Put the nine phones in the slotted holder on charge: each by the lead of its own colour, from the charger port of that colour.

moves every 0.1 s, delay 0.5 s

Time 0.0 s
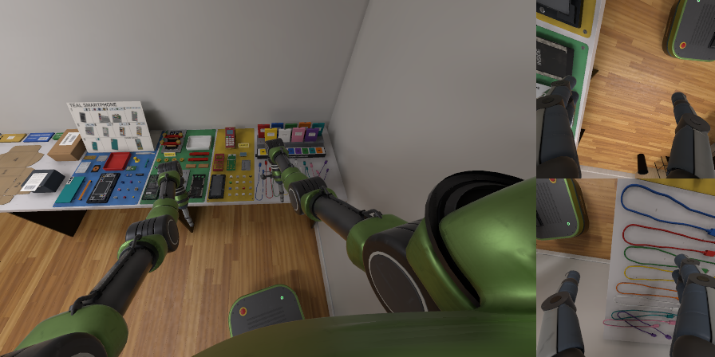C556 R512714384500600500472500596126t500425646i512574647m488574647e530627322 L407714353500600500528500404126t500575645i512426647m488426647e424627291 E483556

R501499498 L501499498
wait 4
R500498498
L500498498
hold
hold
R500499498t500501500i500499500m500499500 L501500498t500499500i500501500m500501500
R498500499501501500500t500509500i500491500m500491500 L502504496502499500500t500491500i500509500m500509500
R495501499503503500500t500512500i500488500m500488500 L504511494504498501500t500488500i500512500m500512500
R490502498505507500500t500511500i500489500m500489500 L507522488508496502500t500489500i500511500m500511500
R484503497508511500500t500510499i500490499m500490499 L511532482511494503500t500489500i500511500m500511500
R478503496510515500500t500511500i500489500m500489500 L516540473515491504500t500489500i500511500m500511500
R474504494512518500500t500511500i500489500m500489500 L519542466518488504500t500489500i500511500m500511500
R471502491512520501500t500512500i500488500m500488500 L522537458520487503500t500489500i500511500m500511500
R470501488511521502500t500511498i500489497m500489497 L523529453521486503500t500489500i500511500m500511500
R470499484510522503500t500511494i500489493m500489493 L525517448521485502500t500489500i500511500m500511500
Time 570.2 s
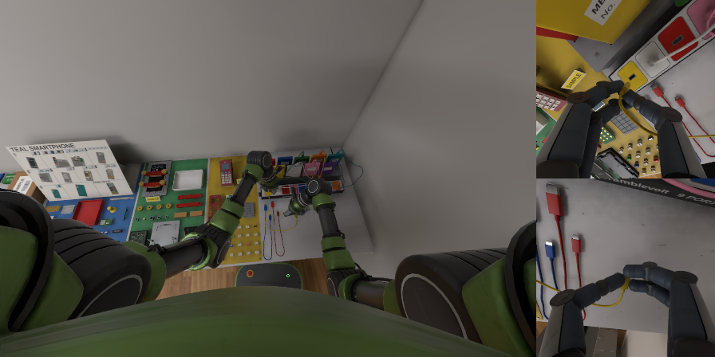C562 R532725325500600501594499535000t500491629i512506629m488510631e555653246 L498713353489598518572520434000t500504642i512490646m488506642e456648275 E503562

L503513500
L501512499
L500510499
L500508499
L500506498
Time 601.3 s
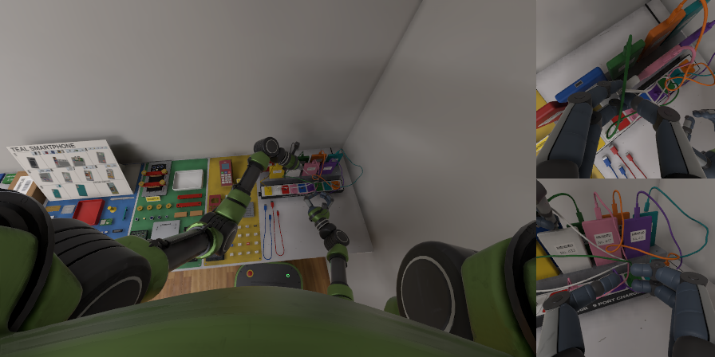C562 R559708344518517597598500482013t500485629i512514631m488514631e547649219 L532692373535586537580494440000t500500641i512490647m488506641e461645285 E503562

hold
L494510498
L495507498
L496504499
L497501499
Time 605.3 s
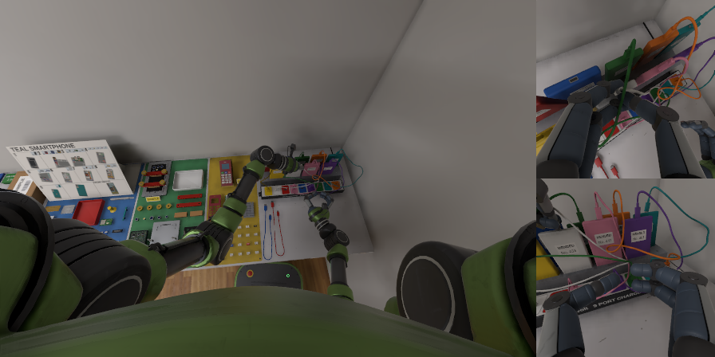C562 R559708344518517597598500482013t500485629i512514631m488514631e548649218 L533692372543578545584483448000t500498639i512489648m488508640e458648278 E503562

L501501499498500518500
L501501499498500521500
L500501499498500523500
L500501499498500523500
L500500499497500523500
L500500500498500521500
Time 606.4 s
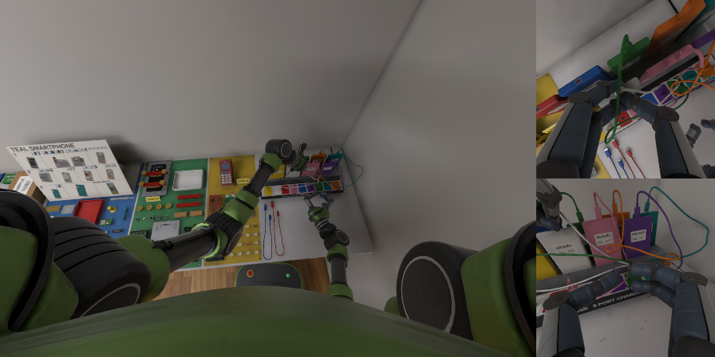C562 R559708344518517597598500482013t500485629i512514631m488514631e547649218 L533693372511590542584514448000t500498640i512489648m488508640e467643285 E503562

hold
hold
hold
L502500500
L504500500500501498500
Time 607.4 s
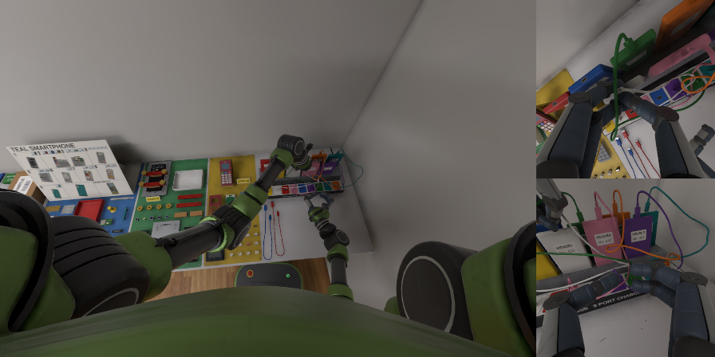C562 R559708344518517597598500482013t500485629i512514631m488514631e547649218 L533693372498591541582525448000t500498640i512489648m488508640e470641287 E503562

L494499498502500476500
L494499499502500475500
L494500499502500476500
L495501499502500479500
L495501499502500483500
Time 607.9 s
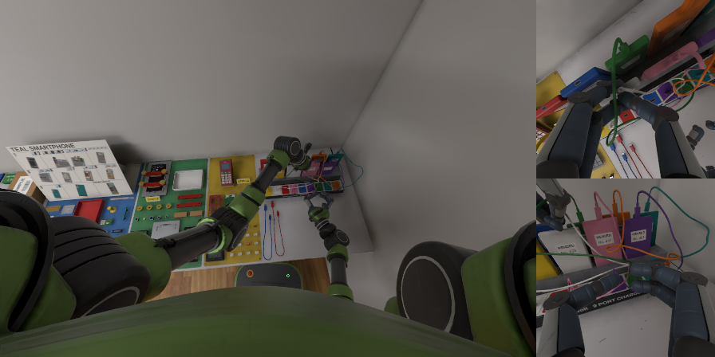C562 R559708344518517597598500482013t500485629i512514631m488514631e547649218 L535693372511590542584514448000t500498639i512489648m488508640e466643284 E503562

L496501499
L497501499501500494500
hold
hold
hold
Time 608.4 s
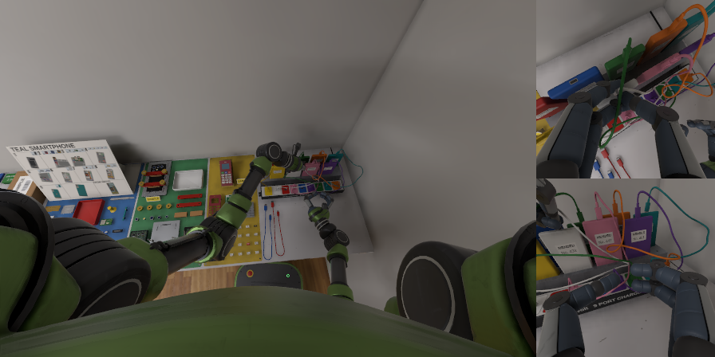C562 R559708344518517597598500482013t500485629i512514631m488514631e548649218 L534692372537582544585489448000t500497639i512489648m488508640e459647279 E503562

hold
L498502499500500498500
L496503498500500496500
L495506498500500496500
L495508497500500497500
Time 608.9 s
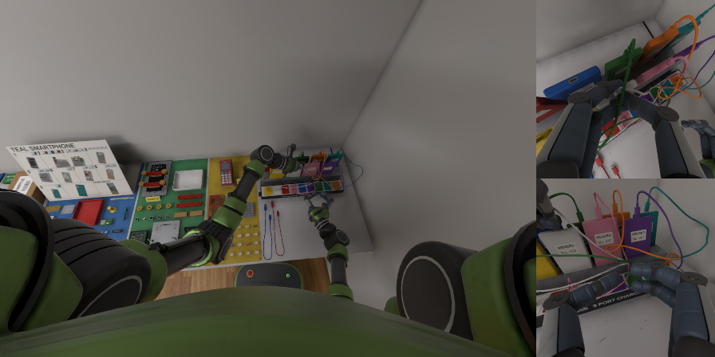C562 R559708344518517597598500482013t500485629i512514631m488514631e547649218 L533692372543578545584484448000t500498639i512489648m488508640e458647278 E503562

L495511496
L494513496
L494514496
L494515496
L495514497
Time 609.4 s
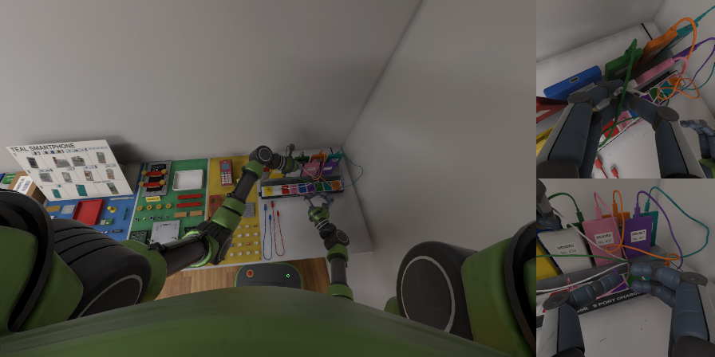C562 R559708344518517597598500482013t500485629i512514631m488514631e547649218 L533692372546576545583481448000t500498639i512489648m488508640e457648278 E503562

hold
hold
hold
hold
L497507498
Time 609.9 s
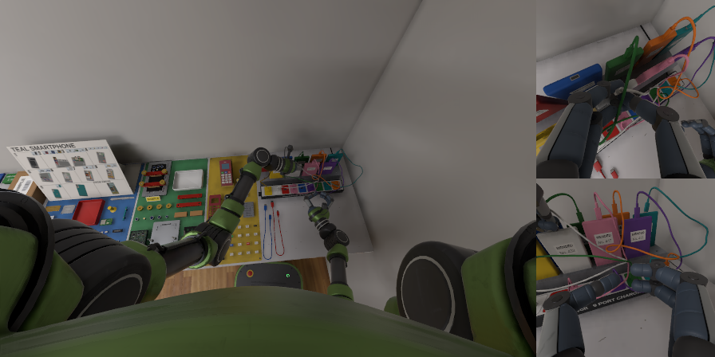C562 R559708344518517597598500482013t500485629i512514631m488514631e547649219 L532693372547575546583480447000t500498639i512489648m488508640e456648277 E503562

L498503499
L500500500
L500497500t500476483i500533481m500514491
L500497500t500485490i500525486m500505496
Lt500505501i500507495m500488503
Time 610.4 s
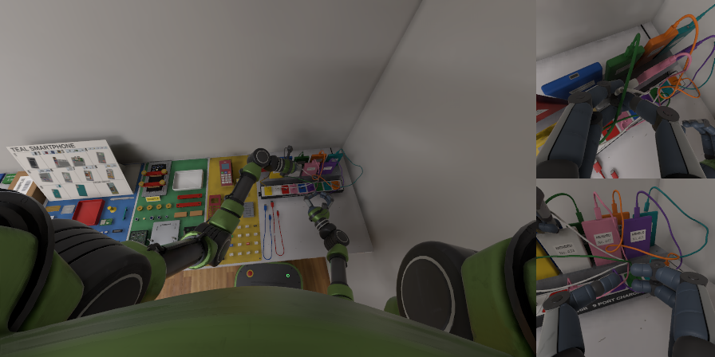C562 R559708344518517597598500482013t500485629i512514631m488514631e547649219 L532694372547575546583480447000t500498639i512489648m488508640e456648277 E503562

L500498499t500519506i500494498m500476506
Lt500522506i500493498m500476506
Li500493499
Lt500516505i500495500
Lt500505501i500498500m500489503
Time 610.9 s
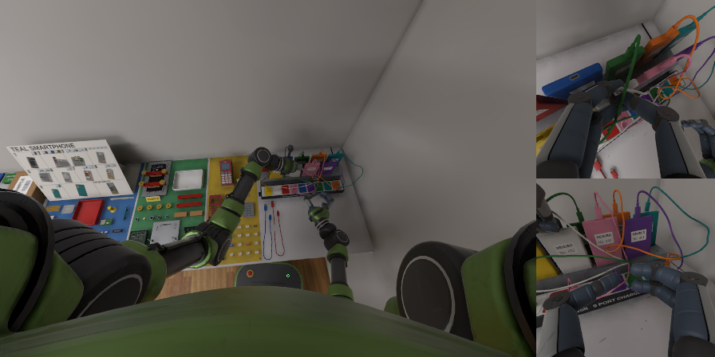C562 R559708344518518597598500482013t500485629i512514631m488514631e548649218 L532693372547576545583480448000t500498639i512489648m488507640e457648277 E503562

Lm500489503
L497502501i500501500m500488503
L496502502499500501500i500502500m500487504
L496500502498502506500m500485504
L497499502495504512500i500502500m500484505
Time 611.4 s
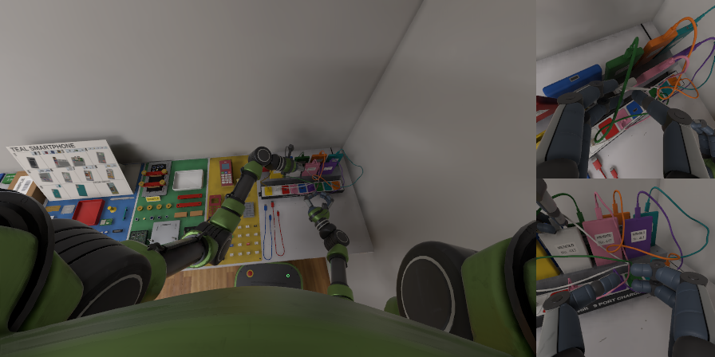C562 R559708344518517597598500482013t500485629i512514631m488514631e547649218 L533692372547576545583480448017t500519645i512480647m488489644e457648277 E503562

L498497502493506518500i500502500m500482505
L499496503492506521500m500482505
L500496503492507523500i500503499m500481505
L500497503491507523500i500502499m500483504
L500497502491507523500i500501500m500484504
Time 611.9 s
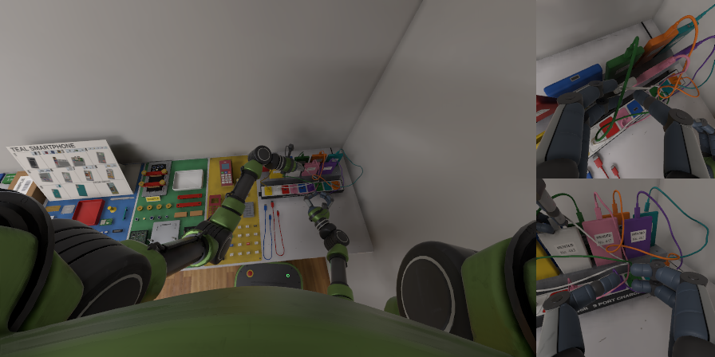C562 R559708344518517597598500482013t500485629i512514631m488514631e548649219 L532692372544579542583483447018t500520645i512481647m488488644e457647279 E503562

L500498502491507523500
L500498501492507521500i500499500
L501497500494506518500m500498500
L500496499496504512500m500508498
L500497498498502507500m500512497
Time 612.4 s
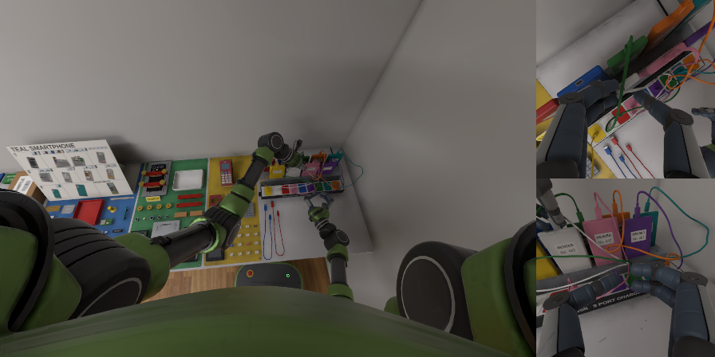C562 R559708344518517597598500482013t500485629i512514631m488514631e548649218 L532691373523593530580500440023t500520645i512483646m488476648e465641290 E503562

Lm500511497
Lm500507498
hold
Lm500502500
hold
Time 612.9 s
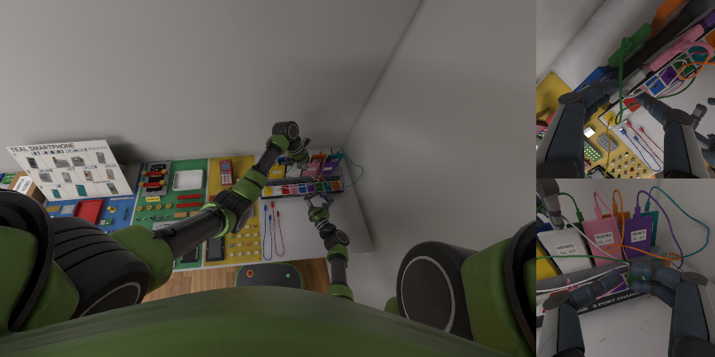C562 R559708344518518597598500482013t500485629i512514631m488514631e547649217 L532691372504598522574512434024t500520645i512482646m488475648e472635297 E503562

hold
L498500499
L498500499499500500500t500496500i500504500m500504500
hold
Lt500496500i500504500m500505500
Lt500496500i500505500m500505500
Lt500496500m500505500
L499499499t500496500i500504500m500505500
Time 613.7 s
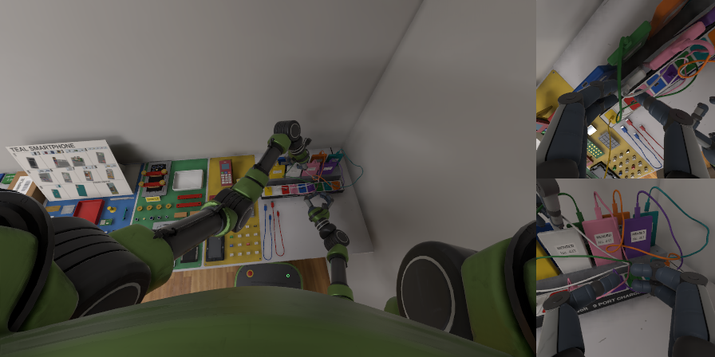C562 R559708344518517597598500482013t500485629i512514631m488514631e547649218 L532691372503598521574512434021t500520645i512482646m488482646e473634298 E503562

Lt500495500i500505500m500505500
Lt500495500m500505500
Lt500495500i500505500m500505500
Lt500501500i500501500m500505500
Lt500501500m500505500
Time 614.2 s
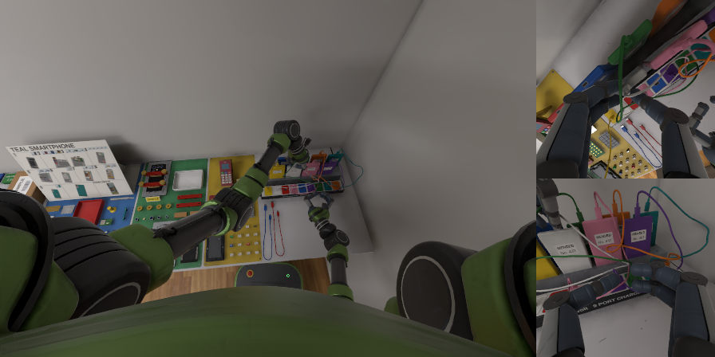C562 R559708344518517597598500482013t500485629i512514631m488514631e547649218 L531691372503598520574512434008t500513645i512488646m488489646e473634298 E503562

Lm500505500
L499500499t500485493i500512495m500509495
Lt500471483i500523488m500519488
Lt500463473i500531481m500526481
L500500498t500466475i500530482m500523484
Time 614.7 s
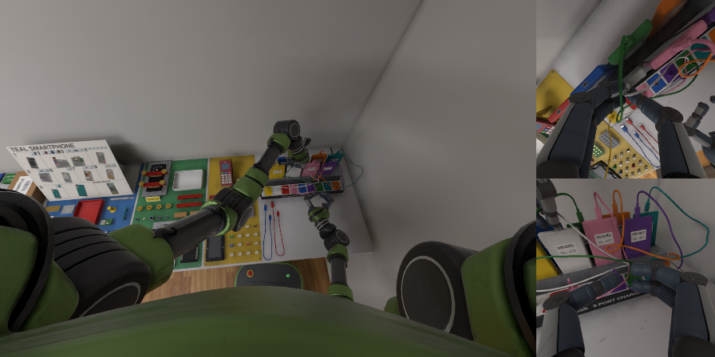C562 R559708344518517597598500482013t500485629i512514631m488514631e547649218 L531691372503598520574512434000t500510646i512491647m488495647e473634298 E503562

L500501498t500469476
L500504498t500469477
L499507498
L498510498
L497512498
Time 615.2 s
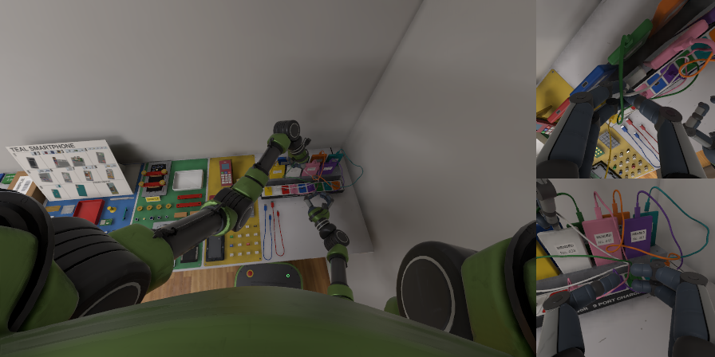C562 R559708344518517597598500482013t500485629i512514631m488514631e547649218 L531691372503598520574512434000t500504643i512492646m488503643e473634298 E503562

L496512499
L496512499
hold
Lt500472480m500517488
hold
